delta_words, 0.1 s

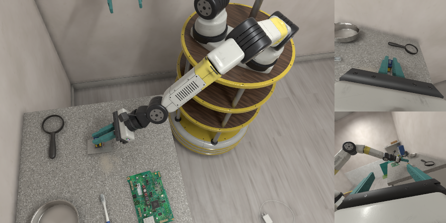R -127 712 918, 19 7 -98, -98 13 -18, 110. L -203 880 399, -84 52 -18, -21 1 98, 14. Camera 953, 5 86 51, 100 -6 0

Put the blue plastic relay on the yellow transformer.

R right 0 tipaway 0 L down 4 tipaway 0 close 5
